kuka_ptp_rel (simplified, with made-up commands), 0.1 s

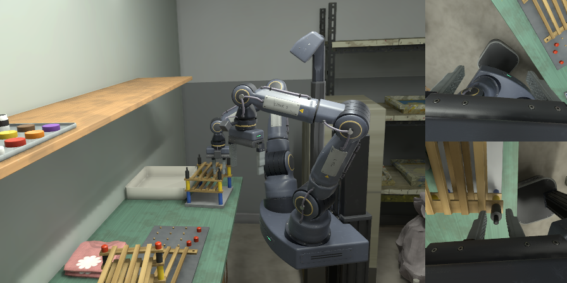R joints -52 -13 -76 117 -35 62 97, 288 -411 186, 0 0 -100, -96 27 0, 33. L joints -54 -12 -27 95 -23 104 54, 297 241 410, 0 0 -100, 50 -87 0, 110. Torso joints 566. Base. Camera 556 1429 793, -13 -96 -24, -99 14 -4

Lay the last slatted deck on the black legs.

R: PTP_REL {A1 0.45, A2 -0.86, A3 3.82, A4 -1.42, A5 0.07, A6 3.48, A7 1.81}
